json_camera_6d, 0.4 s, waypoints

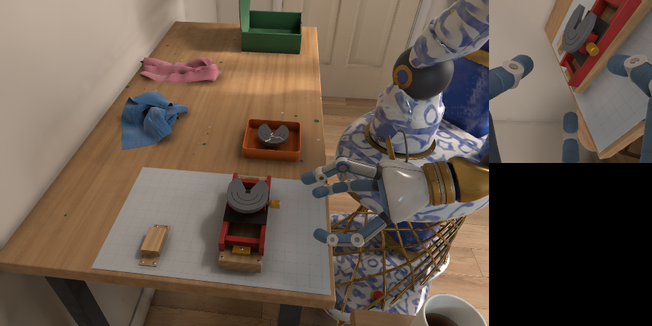R 113 59 541, -93 19 32, 35 73 58, 81, tips 0 -49 147, 42 24 147, -41 24 147. Base. Camera 504, 0 -75 -66
{"arm": {"position": [0.113, 0.059, 0.541], "rotation": [0.128, -0.652, 0.747, 0.349, 0.735, 0.582], "gripper": 0.081, "thumb": [0.000, -0.049, 0.147], "index": [0.042, 0.024, 0.147], "middle": [-0.041, 0.024, 0.147]}, "base": [0.000, 0.000, 0.000]}

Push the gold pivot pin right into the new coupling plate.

{"done": true}
